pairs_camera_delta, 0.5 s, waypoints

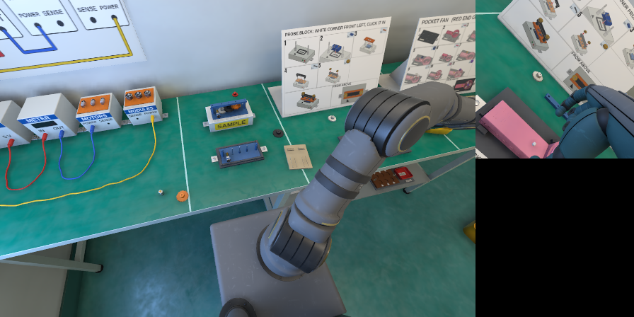R 471 -85 659, 0 54 84, -21 -83 52, 39, tips 13 4 100, 13 73 99, 5 37 63. Base. Camera 601, 0 -54 -84

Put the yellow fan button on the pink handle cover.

position x=+11 y=+9 z=-5 grip=-21 thumb thumb_x=+1 thumb_y=+15 thumb_z=-9 index index_x=+1 index_y=-13 index_z=-8 middle middle_x=+0 middle_y=+0 middle_z=+0 | base forward=+0 left=+0 turn_left=+0.0
